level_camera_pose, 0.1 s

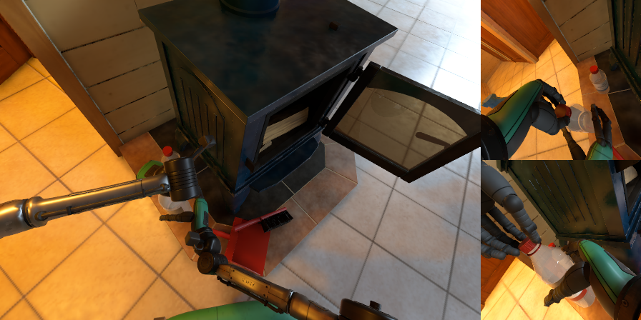R -144 630 209, -85 35 39, 42 1 91, 96, tips 15 -12 123, 21 106 124, 4 106 125, -13 107 122, -28 104 102. L -151 534 218, 1 100 1, 86 -1 -50, 24, tips 15 -26 124, 21 -63 126, 4 -66 125, -12 -58 122, -28 -60 109. Camera 978, 7 87 49, 100 -8 0
R464658302415535539542501591096t500500500i500500500m500500500r500500500l500500500 L462633305501600501586499450024t500500500i500500500m500500500r500500500l500500500

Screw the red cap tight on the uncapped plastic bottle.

R461659304415535539542501591096 L462633304502600501586499450009t504466487i499521491m501513495
